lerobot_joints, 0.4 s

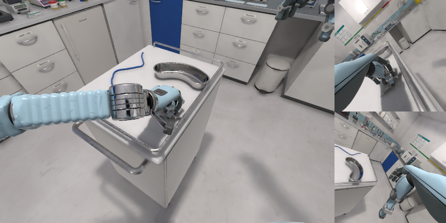R joints 1 91 44 108 88 -81 20, 454 -420 1198, 0 0 -100, 100 0 0, 108, tips 16 23 126, 25 155 127, 7 155 127, -11 156 122, -28 156 103. L joints 73 41 -73 121 34 -62 62, 466 -106 930, 1 -1 -100, -74 68 -1, 1, tips 16 -74 125, 25 -91 126, 7 -92 126, -11 -90 122, -28 -93 106. Torso joints 380. Camera 125 -17 1335, 65 -14 -75, -21 -98 0
{"right_j1.pos": 0.7, "right_j2.pos": 91.5, "right_j3.pos": 43.5, "right_j4.pos": 108.2, "right_j5.pos": 87.8, "right_j6.pos": -80.9, "right_j7.pos": 19.6, "right_grip.pos": 100, "right_thumb_x.pos": 16.1, "right_thumb_y.pos": 22.8, "right_thumb_z.pos": 126.3, "right_index_x.pos": 24.9, "right_index_y.pos": 155.3, "right_index_z.pos": 127.3, "right_middle_x.pos": 6.5, "right_middle_y.pos": 155.1, "right_middle_z.pos": 127.3, "right_ring_x.pos": -11.4, "right_ring_y.pos": 155.8, "right_ring_z.pos": 122.5, "right_little_x.pos": -28.0, "right_little_y.pos": 155.9, "right_little_z.pos": 103.0, "left_j1.pos": 73.2, "left_j2.pos": 40.6, "left_j3.pos": -72.7, "left_j4.pos": 121.3, "left_j5.pos": 33.6, "left_j6.pos": -62.2, "left_j7.pos": 62.4, "left_grip.pos": 1, "left_thumb_x.pos": 15.9, "left_thumb_y.pos": -74.1, "left_thumb_z.pos": 124.8, "left_index_x.pos": 24.5, "left_index_y.pos": -91.0, "left_index_z.pos": 126.3, "left_middle_x.pos": 6.5, "left_middle_y.pos": -91.5, "left_middle_z.pos": 126.5, "left_ring_x.pos": -11.0, "left_ring_y.pos": -90.5, "left_ring_z.pos": 122.4, "left_little_x.pos": -28.1, "left_little_y.pos": -93.4, "left_little_z.pos": 106.2, "t1.pos": 379.8}

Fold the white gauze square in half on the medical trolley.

{"right_j1.pos": 0.7, "right_j2.pos": 91.6, "right_j3.pos": 43.4, "right_j4.pos": 108.1, "right_j5.pos": 87.8, "right_j6.pos": -80.8, "right_j7.pos": 19.6, "right_grip.pos": 100, "right_thumb_x.pos": 16.1, "right_thumb_y.pos": 22.8, "right_thumb_z.pos": 126.3, "right_index_x.pos": 24.9, "right_index_y.pos": 155.3, "right_index_z.pos": 127.3, "right_middle_x.pos": 6.6, "right_middle_y.pos": 155.1, "right_middle_z.pos": 127.3, "right_ring_x.pos": -11.4, "right_ring_y.pos": 155.8, "right_ring_z.pos": 122.5, "right_little_x.pos": -28.0, "right_little_y.pos": 155.9, "right_little_z.pos": 103.0, "left_j1.pos": 73.0, "left_j2.pos": 40.6, "left_j3.pos": -72.9, "left_j4.pos": 121.1, "left_j5.pos": 33.4, "left_j6.pos": -62.1, "left_j7.pos": 62.4, "left_grip.pos": 49, "left_thumb_x.pos": 15.8, "left_thumb_y.pos": -51.5, "left_thumb_z.pos": 127.6, "left_index_x.pos": 24.5, "left_index_y.pos": -127.1, "left_index_z.pos": 127.5, "left_middle_x.pos": 6.6, "left_middle_y.pos": -121.7, "left_middle_z.pos": 127.9, "left_ring_x.pos": -11.1, "left_ring_y.pos": -119.9, "left_ring_z.pos": 123.9, "left_little_x.pos": -27.4, "left_little_y.pos": -125.7, "left_little_z.pos": 106.7, "t1.pos": 379.5}
